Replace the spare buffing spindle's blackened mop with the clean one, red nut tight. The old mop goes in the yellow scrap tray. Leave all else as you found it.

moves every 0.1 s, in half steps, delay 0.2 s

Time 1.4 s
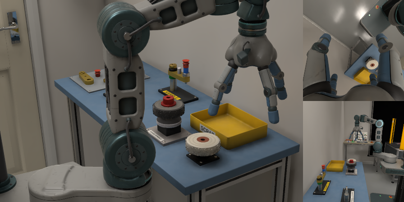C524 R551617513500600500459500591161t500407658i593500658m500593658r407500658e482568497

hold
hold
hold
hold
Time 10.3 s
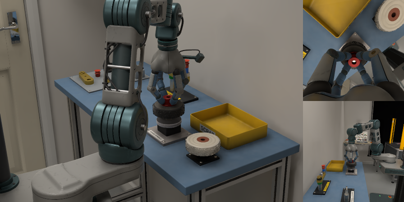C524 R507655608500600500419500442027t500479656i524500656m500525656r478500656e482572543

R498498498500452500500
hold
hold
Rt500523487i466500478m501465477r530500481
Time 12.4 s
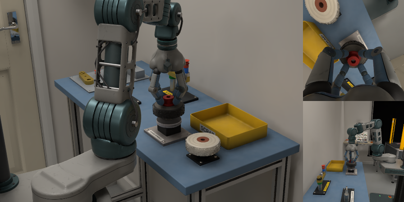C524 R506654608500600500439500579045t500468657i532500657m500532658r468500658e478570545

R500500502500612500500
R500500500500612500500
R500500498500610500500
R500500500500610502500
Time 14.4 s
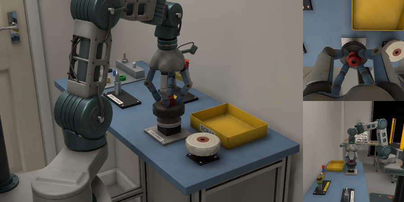C524 R507654608499600500469500405045t500468657i532500657m500532658r468500658e463571554

R500500500
hold
hold
R498502500t500506500i494500500m500494500r506500500
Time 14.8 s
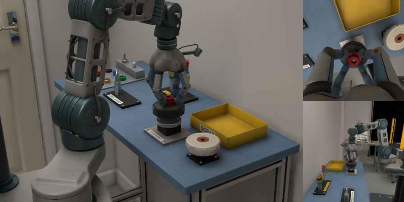C524 R507654608500600500447500415045t500468657i532500657m500532658r468500658e461571555

Rt500512500i488500500m500488500r512500500
R500502498i488500500
Rt500507497i489500496m500489496r511500496
R500502498500496502500t500515491i477500487m500476486r523500487
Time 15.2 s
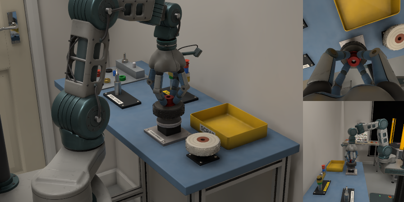C524 R506654608500600500448500415030t500476658i526500658m500525658r475500658e461571555

R500502500500486502500t500523486i465500477m500465476r534500477
R500500500500466500500t500517491i473500484m500473484r525500485
R500498500500446498500r525500485
R500498500500422500500t500518491i472500483m500471483r527500484
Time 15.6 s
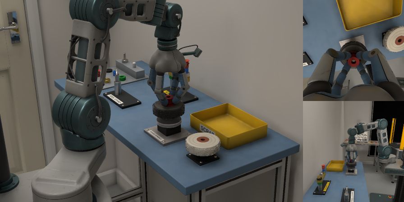C524 R506654608500600500454500411027t500477656i524500657m500523657r478500657e462571555

R500498500500404500500t500520489i468500480m500468480r531500481
R500498500500396500500t500523487i465500476m500464476r534500477
R500498500502394500500t500524486i463500474m500463474r536500475
R500498500502394500500
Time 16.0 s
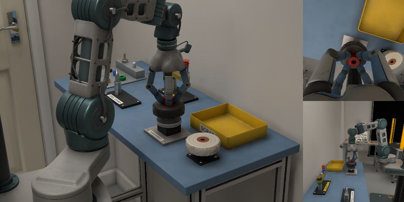C524 R506654608500600499513499401027t500477656i524500657m500523657r478500657e463571554

R500498500500394500500
R500498500500394500500
R500498500502394502500
R500498500502394502500
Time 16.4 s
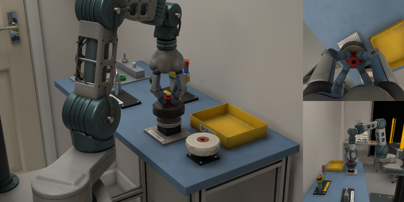C524 R506654608500600499579499439027t500477656i524500657m500523657r478500657e466570552

R500498500500394500500
R500498500500394500500
R500498500500394502500
R500498502500394502500
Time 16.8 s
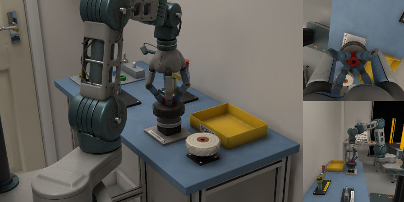C524 R507654608501600500599499513027t500478656i524500657m500523657r478500657e469570549

R500498502500394500500e509500496
R500498502500394500500
R500498502500394502500
R500498502500394502500
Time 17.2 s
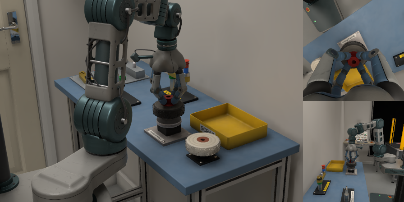C524 R507654608501600500561500579027t500478656i524500657m500523657r478500657e472570548

R500498502500394500500
R498498502500394500500
R498498500500394500500
R498498500500394500500
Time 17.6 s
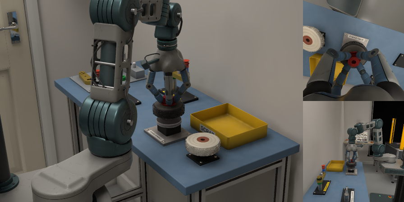C524 R507654608500600500488500599027t500478656i524500657m500523657r478500657e475570546

R498498500498394500500
R498498500498394500500
R498498500500394500500
R498498500500394500500
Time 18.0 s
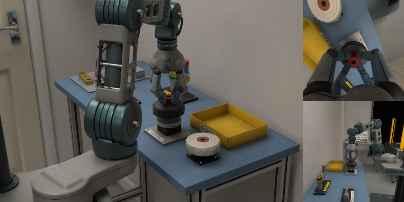C524 R507654608500600500421500561027t500477656i524500657m500523657r478500657e478570544

R498498500500394500500t500523487m500462473r535500476
R498498500500396500500
R498498500500394500500
R498498500500394498500
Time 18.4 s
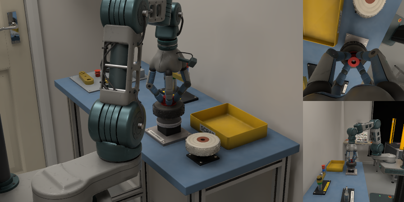C524 R507654608500600500401500488027t500478656i524500657m500523657r478500657e481571543

R498498500500398498500
R500498500500414500500
R500498500500436500500
R500498500500466500500
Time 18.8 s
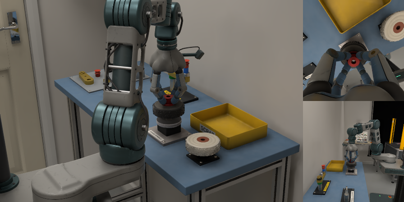C524 R506654608500600500436500423027t500477656i524500657m500523657r478500657e483572542

R500498500502488500500
Rt500518491i469500481m501468480r529500483
Rt500515493i473500484m501472484r525500486
hold
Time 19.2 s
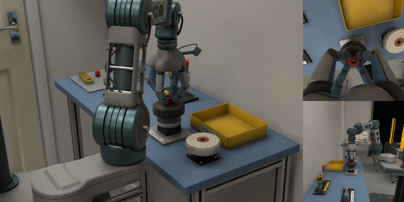C524 R506654608500600500455500411027t500477656i523500657m500523657r478500657e484572542

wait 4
R500498500500504500500t500508497i485500493m500485493r513500494
R500498500500506500500t500500499i501500500m500500501r501500500
R500496500500510500500t500498500i502500500m500502500r498500500
R500498498500516500500t500496500i504500500m500504500r496500500
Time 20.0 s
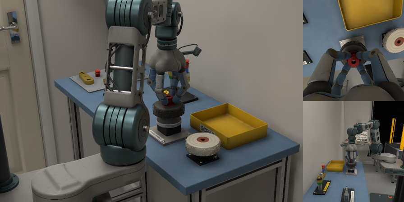C524 R506654608500600500453499412028t500477657i524500657m500524657r477500657e484572542

R500500500500536500500t500493500i506500499m500507499r493500499
R500500500500560500500i506500500r493500500
R500500500500586500500t500496501
R500500498500602500500
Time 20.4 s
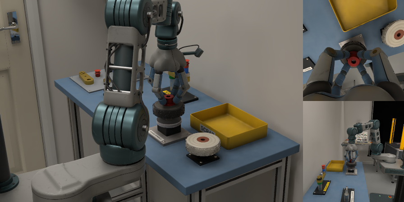C524 R507654608500600500436500423040t500471657i529500657m500529657r472500657e483572542

R500498500500610500500
R500498500500612500500
R500500500500612500500
R500500500500612500500
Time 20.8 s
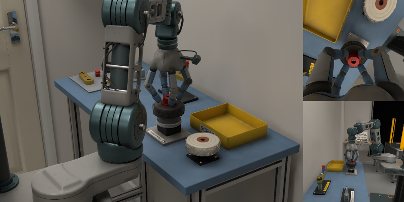C524 R507653608500600500401500487045t500468658i532500657m500532657r468500657e482571543

R500500500498612500500
R500500500498612500500e479498512
R500500500500612500500
R498500500500612500500
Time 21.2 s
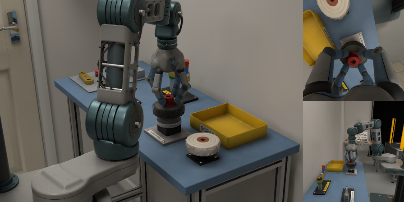C524 R507654608500600500424500565045t500468658i532500657m500532657r468500657e479571544

R500500498500612500500
R500500500500612500500
R500498500500610500500
R500498500500610500500
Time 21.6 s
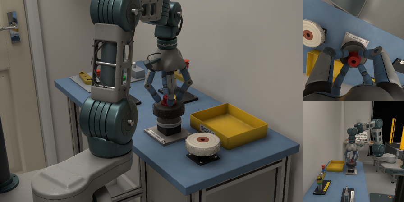C524 R507654608500600500496500600045t500468658i532500657m500532657r468500657e475570546

R500500500500612500500
R500500500500612500500
R500500500500612500500
R500500500500612500500
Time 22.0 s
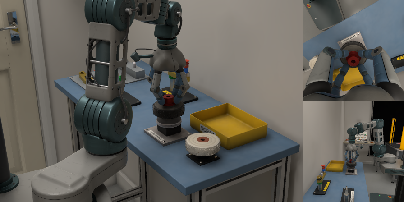C524 R507653608500600500571500570045t500468658i532500657m500532657r468500657e472570547

R500500500500612500500
R500498500500612500500
R500498498500612500500
R500500498500612500500
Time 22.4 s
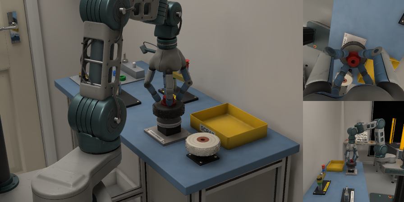C524 R507653608500600500600500495045t500468658i532500657m500532657r468500657e469570550

R500500500500612500500
R500500502500610500500
R500500500500610498500
R500500500500612498500
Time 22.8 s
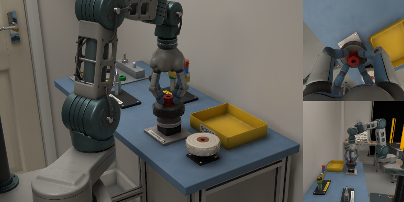C524 R507653608499600500556500417045t500468658i532500657m500532657r468500657e465570552

R500498500500612500500
R500498500500608500500
R500500500500592500500
R500500500500568500500
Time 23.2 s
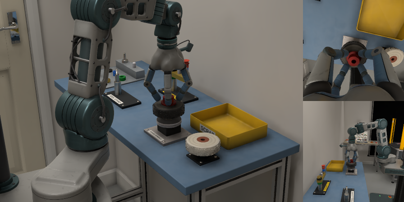C524 R507653608500600500487500401045t500468658i532500657m500532657r468500657e463571554

R500500500500536500500
R500500498500512500500
hold
hold
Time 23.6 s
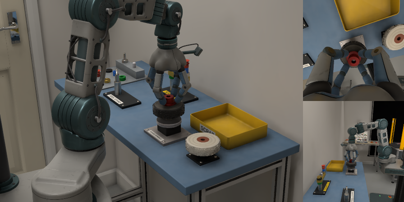C524 R507653608500600500447500415045t500468658i532500657m500532657r468500657e461571555

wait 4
R500502500
hold
R500500500
hold
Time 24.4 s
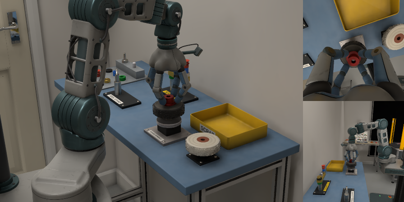C524 R507653608500600500448500415045t500468658i532500657m500532657r468500657e461571555

R500500500t500512500i489500500m500489500r511500500
R500502500
Rt500505499i492500500m500492500r508500500
Rt500507496i490500495m500490495r510500495
R500502498500498500500t500517490i475500486m500475486r524500486
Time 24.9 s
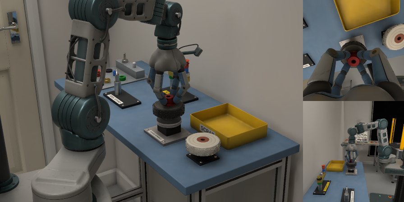C524 R507654608500600500448500415030t500476658i525500658m500525657r475500657e461571555

R500502500500492500500t500525485i464500476m500464476r535500476
R500500500500478500500t500525486i464500476m500464476r535500476
R500498500500456500500t500524486m500464476
R500498498500432500500
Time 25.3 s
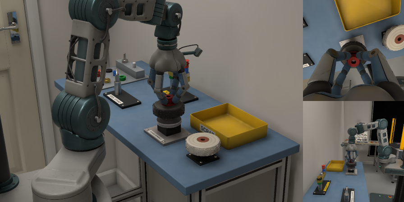C524 R507654608500600500450500414026t500478656i523500657m500523657r478500656e461571555

R500498498500412500500
R500498500500400500500
R500498500500396500500
R500498500502394500500
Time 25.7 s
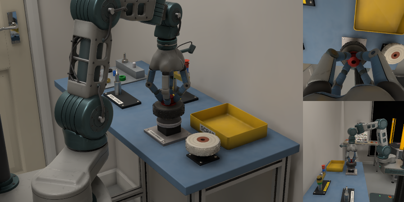C524 R506654608500600500494500400026t500478656i523500656m500523657r478500656e463571554

R500498500502394500500
R500498500500394500500
R500498500500394500500
R500498500500394502500
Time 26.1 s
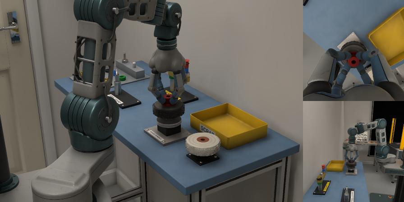C524 R506654608500600500566500425026t500478656i523500656m500523657r478500656e465570552

R500498500500394502500
R500498500500394500500
R500498500500394500500
R500498500500394502500
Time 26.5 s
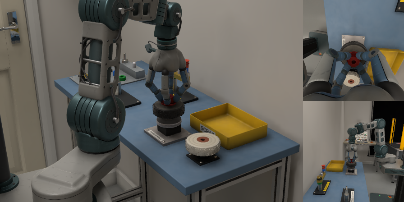C524 R506654608500600500600500493026t500478656i523500656m500523657r478500656e468570550

R500498500500394502500
R500498500500394500500
R500498500500394500500
R500498500500394500500
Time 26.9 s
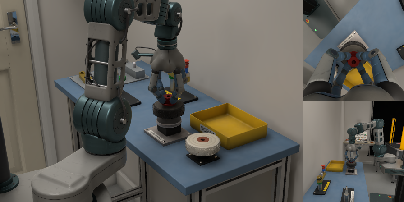C524 R507654608500600500576500565026t500478656i523500656m500523657r478500656e472570547

R500498502500394500500
R500498502500394500500
R500498500500394500500
R498498500500394500500
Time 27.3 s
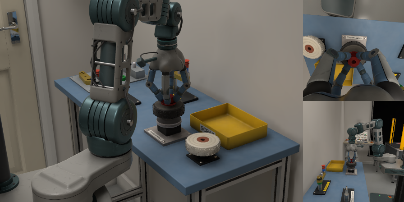C524 R507654608500600500507500600026t500478656i523500656m500523657r478500656e475570546

R498498500500394500500t500523487i464499475m500464475
R498498500500394500500
R498498500500394500500
R498498500500394500500
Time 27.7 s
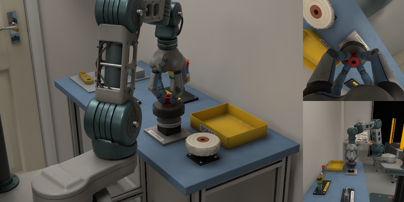C524 R507654608500600500435500576026t500478656i523500656m500523656r478500656e478570544

R498498500500394500500
R498498500500394498500
R498498500500394498500
R500498500500396500500
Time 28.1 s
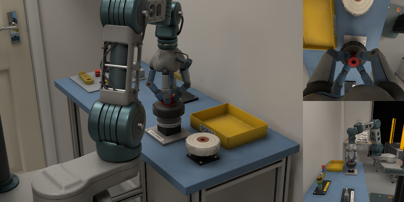C524 R507654608500600500400500507026t500478656i523500656m500523656r478500656e481571543

R500498500500396500500
R500498500500404500500
R500498500500424500500
R500498500500450500500
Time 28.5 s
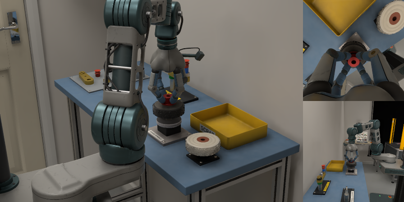C524 R507654608500600500430500429026t500478656i523500656m500523656r478500656e483572542

R500498498502478500500
hold
R500498500500500500500
hold
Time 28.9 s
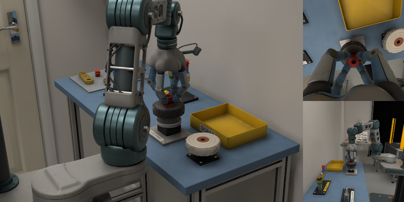C524 R507654608500600500455500411026t500478656i523500656m500523656r478500656e484572542

hold
R500498500500504500500t500512494i480499489m500480489r519499490
R500498500500508500500t500499500i501500500m500499500r501500500
R500498500500510500500t500498500i502500500m500502500r498500500
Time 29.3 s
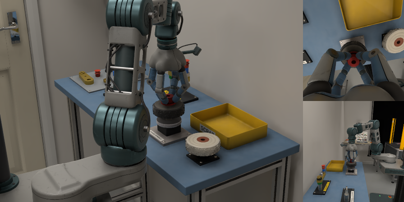C524 R507654608500600500455500411026t500478656i523500656m500523656r478500656e484572542

R500500498500514500500t500496500i504500500m500504500r496500500
R500500500500536500500t500494500i505500500m500506500r494500500
R500500500500560500500t500493500i506500500m500506500r493500500
R500500500500586500500t500496501e485494505
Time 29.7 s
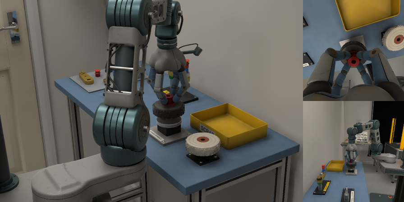C524 R507653608500600500448500414032t500475656i526500657m500526657r475500657e484572542

R500500498500602500500t500498501i502500501r497500501
R498500500500610500500
R500500500500612500500
R500498500500612500500m500500501
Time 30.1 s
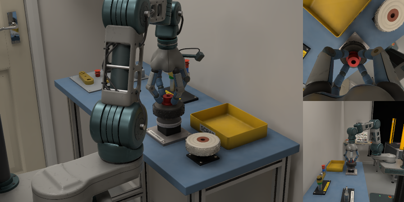C524 R507653608500600500410500457044t500468657i531500657m500531657r468500657e481571543

R500498500498612500500
R500500500498612500500
R500500500500612500500
R500500500500612500500
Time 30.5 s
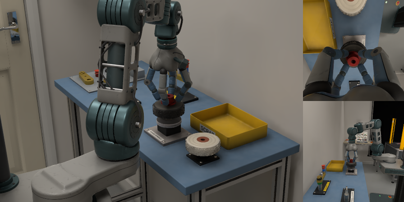C524 R506653608500600500408500538045t500468657i532500658m500532658r468500658e479570544

R500500498500612500500
R500500500500612500500
R500498500500612500500
R500498500500612500500
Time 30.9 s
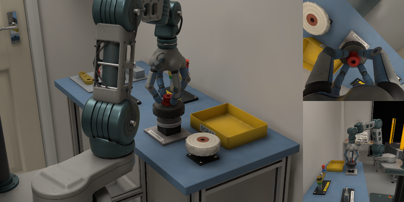C524 R507653608500600500466500594045t500468657i532500658m500532658r468500658e476570545

R500500500500612500500
R500500500500610500500
R500500500500610500500
R500500500500612500500
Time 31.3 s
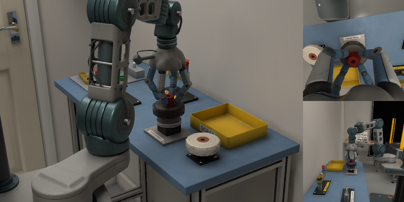C524 R506653608500600500546500589045t500468657i532500658m500532658r468500658e473570547

R500500500500612500500
R500500498500612500500
R500498498500612500500
R500498500500612500500
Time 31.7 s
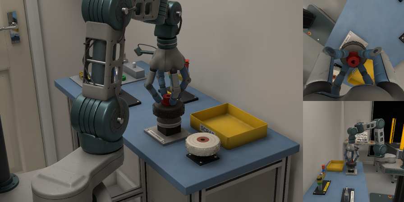C524 R506653608500600500597500526045t500468657i532500658m500532658r468500658e470570549

R500500500500612500500
R500500500500612500500
R500500500500612498500
R500500500500612498500
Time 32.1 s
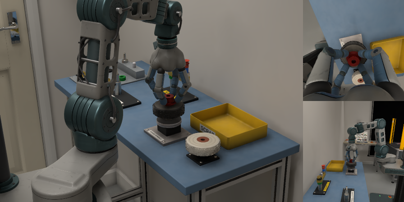C524 R507653608500600500584500446045t500468657i532500658m500532658r468500658e467570551

R500500500500610500500
R500498500500610500500
R500498500500608500500
R500500500500592500500
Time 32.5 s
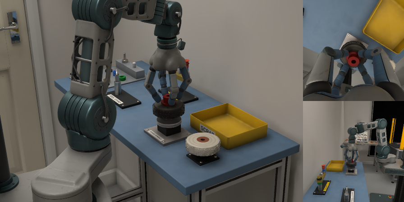C524 R506653608500600500517500402045t500468657i532500658m500532658r468500658e464570553

R500500500500568500500
R500500500500538500500
hold
hold
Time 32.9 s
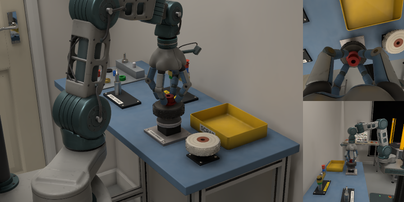C524 R507653608500600500452500412045t500468657i532500658m500532658r468500658e462571554

hold
R500502500t500512500i488500500m500488500r513500500
hold
Rt500503499i495500498m500495498r505500498
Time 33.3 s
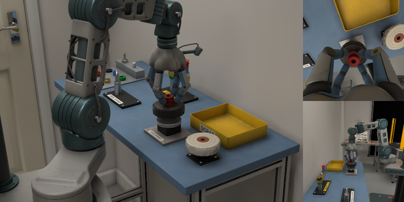C524 R506653608500600500447500415044t500469657i531500658m500531658r468500658e461571555

Rt500509495i483500491m500483491r516500492
R500502500500494500500t500518489i470500482m500470482r528500483
R500500500500486500500t500517491i472500484m500472484r526500485
R500498500500466500500
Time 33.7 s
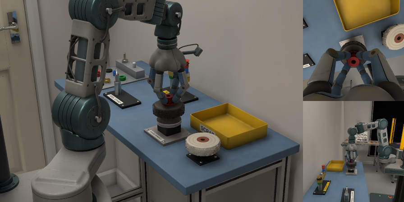C524 R507654608500600500448500415028t500477656i524500657m500523657r477500657e461571555

R500498500500444500500t500516492
R500498500500422500500t500517491i470500483m500471483r527500484
R500496500500404500500t500520490i467500480m500467480r531500481
R500496500500394500500t500522488i464500477m500464477r534500478
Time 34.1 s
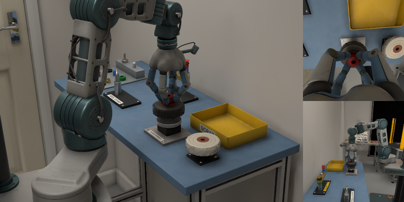C524 R506654608500600500477500403027t500477656i523500657m500523657r478500656e462571554

R500496500502392500500t500523487i462500475m500463475r536500476
R500496500502394500500
R500496500500394500500
R500496500500394500500
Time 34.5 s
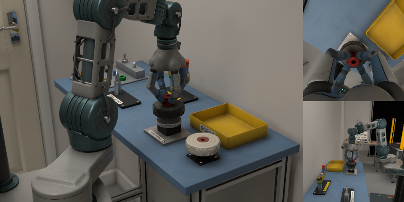C524 R506654608500600500551500414026t500478656i523500657m500523657r478500656e464570552

R500496500500392502500
R500496500500392502500
R500496500500394500500
R500496500502394500500e509500494
